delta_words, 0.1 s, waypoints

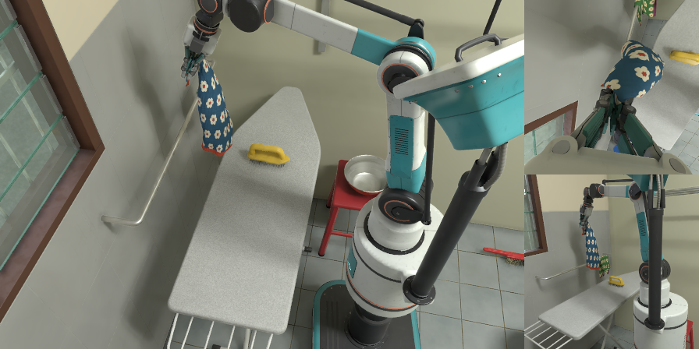R -230 801 1062, -41 91 9, 89 42 -20, 3. Camera 2213, -2 77 64, 100 3 0

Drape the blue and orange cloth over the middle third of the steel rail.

R near 1 tipaway 0 open 3
